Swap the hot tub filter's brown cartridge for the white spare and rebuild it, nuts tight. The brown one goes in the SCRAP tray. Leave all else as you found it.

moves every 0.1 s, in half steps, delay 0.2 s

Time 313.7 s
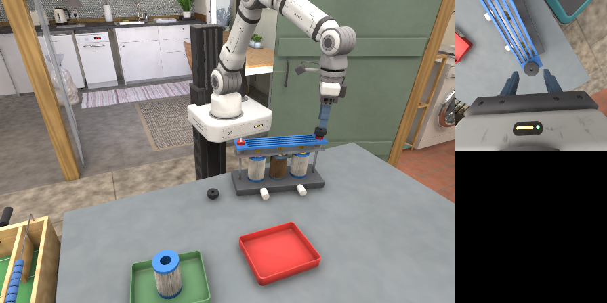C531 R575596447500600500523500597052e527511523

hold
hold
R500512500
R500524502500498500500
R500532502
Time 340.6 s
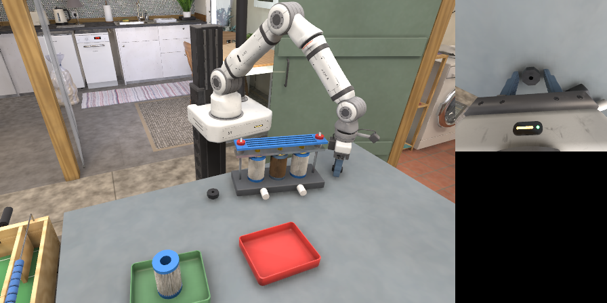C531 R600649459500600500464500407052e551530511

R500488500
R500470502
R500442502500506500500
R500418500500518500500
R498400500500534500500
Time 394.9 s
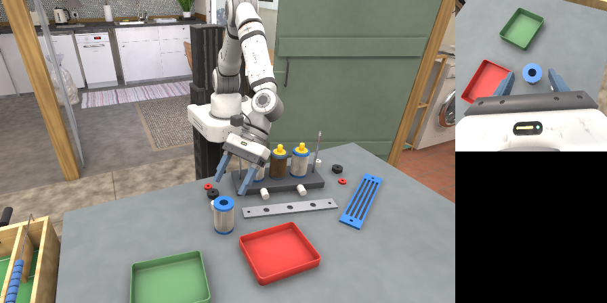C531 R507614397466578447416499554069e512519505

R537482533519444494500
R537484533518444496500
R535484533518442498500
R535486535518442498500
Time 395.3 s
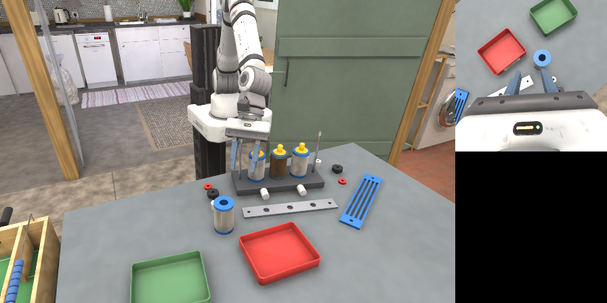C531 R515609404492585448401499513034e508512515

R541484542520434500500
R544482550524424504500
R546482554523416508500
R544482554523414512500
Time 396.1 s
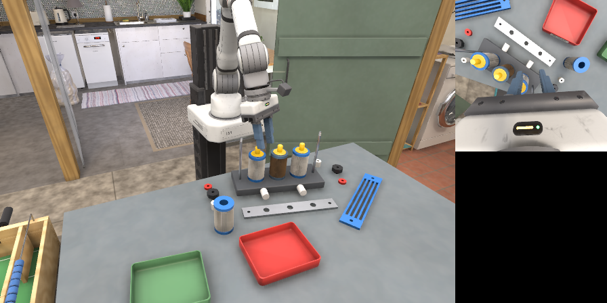C531 R532601426518598488447499415034e508510519

R545496564506424523500
R543508560504434520500
R532522545501452514500
R518534524501470508500
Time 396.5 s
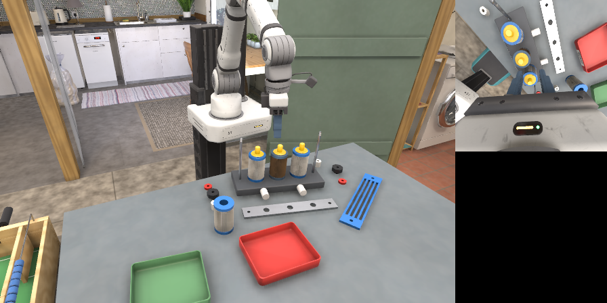C531 R542601439504600500502500400034e514508523

R507532509500486504500
R502522502500496502500
R500510502
R498506500
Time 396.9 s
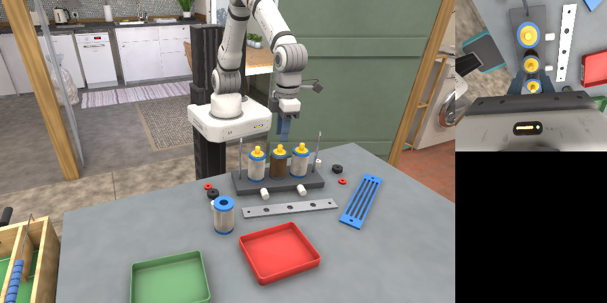C531 R545607443500600500516500401034e516509522

hold
R500502500
hold
hold
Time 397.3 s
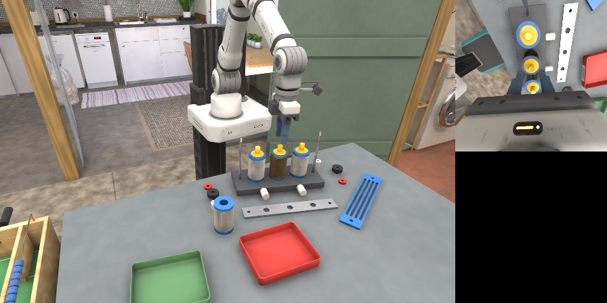C531 R544608443500600500516500401034e516509522

hold
R500510500
R500524500
R500534500
R500534500
R500528500
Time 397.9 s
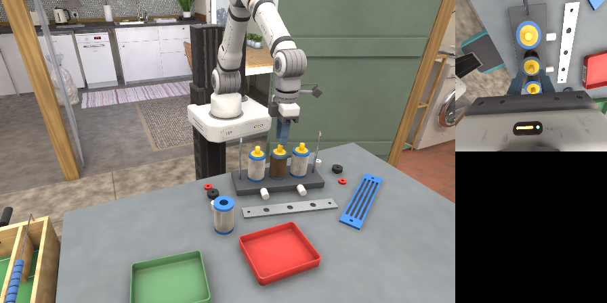C531 R544612443500600500516500401034e517510520

R500520500
R500510500
hold
hold
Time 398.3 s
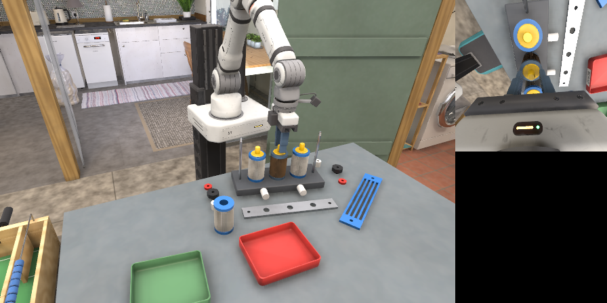C531 R544617443500600500516500401034e517511518

R500500500500500500466
hold
hold
hold
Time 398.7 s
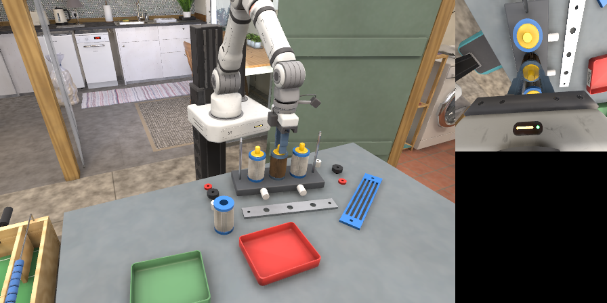C531 R545617443500600500516500401023e517511518

hold
hold
R498488500
R498470500
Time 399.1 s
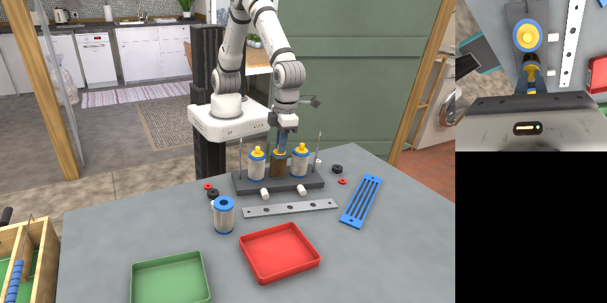C531 R545617443500600500516500401014e517511518

R495458494
R483454483
R465460461
R447470439
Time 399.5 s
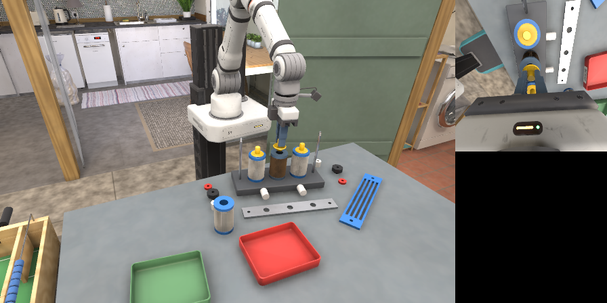C531 R543609441500600500516500401014e516510520

R436482424
R431492420
R429496420
R429500420
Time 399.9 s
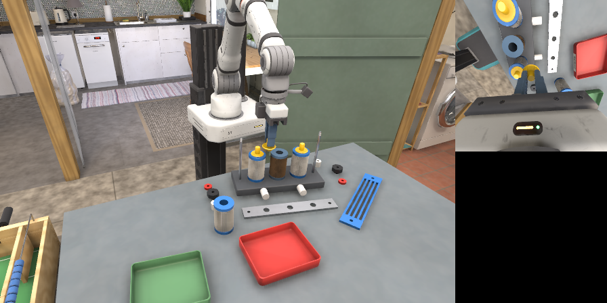C531 R530605426500600500516500401014e512514511

R431502418
R431502418
R431506420
R432510422
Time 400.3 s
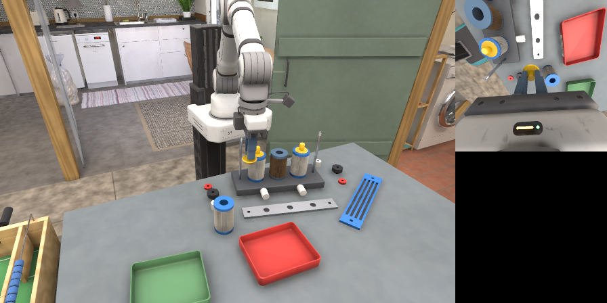C531 R515605408500600500516500401014e506524498

R442518433
R458524450
R476524472
R491520489
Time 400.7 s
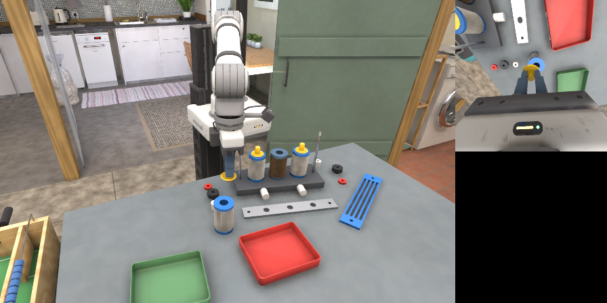C531 R502609393500600500516500401014e501537486

R498514500
R502508502
hold
hold
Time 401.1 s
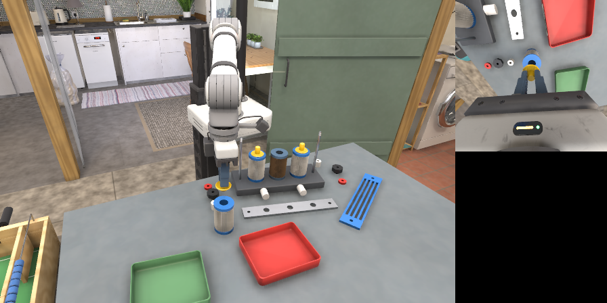C531 R501612392500600500516500401014e501539484

R500500500
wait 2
R500512500
R500526500
R500536498
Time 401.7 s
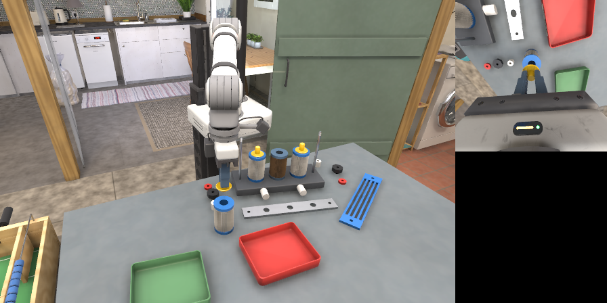C531 R501613392500600500516500401014e501539484

R500538496
R500532498
R500524500
R500516502
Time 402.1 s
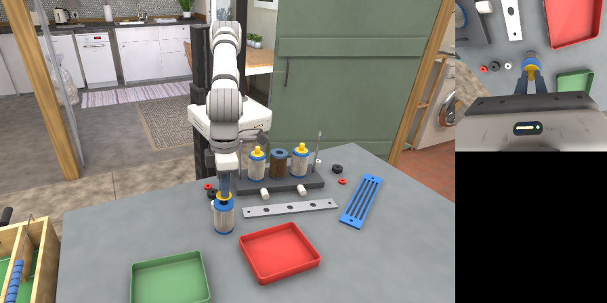C531 R501621391500600500516500401014e501542482

R500512500
R500506500
R500502500
hold
